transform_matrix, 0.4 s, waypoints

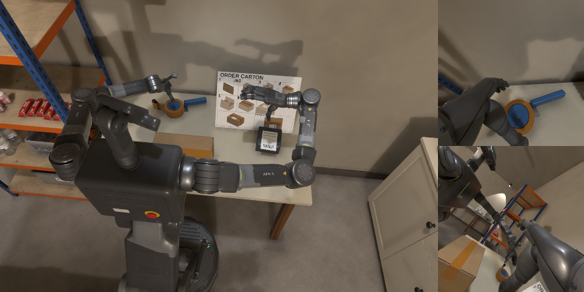R 379 -362 1172, 0 71 -71, 0 71 71, 96, tips 15 -36 106, 21 130 107, 4 130 108, -13 131 104, -31 125 83. L 648 60 949, 12 -33 -94, -91 -41 3, 96, tips 15 19 119, 21 -112 121, 4 -112 122, -13 -113 118, -28 -110 98. Base. Camera -421 -311 2047, 57 6 -82, 11 -99 0
right matrix: -1.000 -0.002 0.000 0.379 -0.001 0.708 0.706 -0.362 -0.001 0.706 -0.708 1.172; gripper: 0.096; thumb: 0.015 -0.036 0.106; index: 0.021 0.130 0.107; middle: 0.004 0.130 0.108; ring: -0.013 0.131 0.104; little: -0.031 0.125 0.083
left matrix: 0.389 -0.914 0.120 0.648 -0.851 -0.406 -0.333 0.060 0.353 0.027 -0.935 0.949; gripper: 0.096; thumb: 0.015 0.019 0.119; index: 0.021 -0.112 0.121; middle: 0.004 -0.112 0.122; ring: -0.013 -0.113 0.118; little: -0.028 -0.110 0.098
base: 0.000 0.000 0.000

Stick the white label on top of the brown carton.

right matrix: -1.000 0.003 0.004 0.378 0.005 0.713 0.701 -0.361 -0.001 0.701 -0.713 1.173; thumb: 0.016 -0.036 0.106; index: 0.022 0.130 0.107; middle: 0.004 0.130 0.107
left matrix: 0.723 -0.560 0.404 0.637 -0.350 -0.801 -0.485 0.071 0.595 0.209 -0.776 1.002; gripper: 0.085; thumb: 0.015 0.003 0.125; index: 0.021 -0.095 0.126; middle: 0.004 -0.092 0.125; ring: -0.013 -0.093 0.121; little: -0.028 -0.096 0.106
